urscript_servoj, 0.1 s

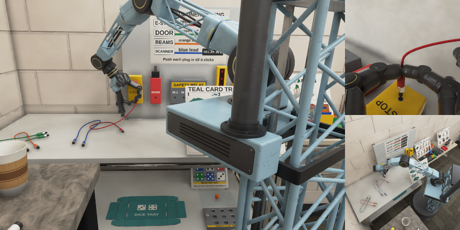R joints -8 61 2 67 -30 78 -38, 821 -9 131, -28 -52 -81, 41 70 -59, 0, tips 0 -13 158, 30 94 176, 0 8 161, -30 94 177. Torso joints 582. Camera -358 591 474, 77 -56 -30, -58 -81 1
servoj([-0.1449, 1.0687, 0.0282, 1.1638, -0.5262, 1.3610, -0.6554])
rq_move(255)
set_thumb([0.000, -0.013, 0.158])
set_index([0.030, 0.094, 0.176])
set_middle([0.000, 0.008, 0.161])
set_ring([-0.030, 0.094, 0.177])
set_torso([0.582])

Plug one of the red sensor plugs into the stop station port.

servoj([-0.1409, 1.0789, 0.0262, 1.1416, -0.5283, 1.3672, -0.6659])
set_thumb([0.000, -0.006, 0.154])
set_middle([0.000, -0.005, 0.153])
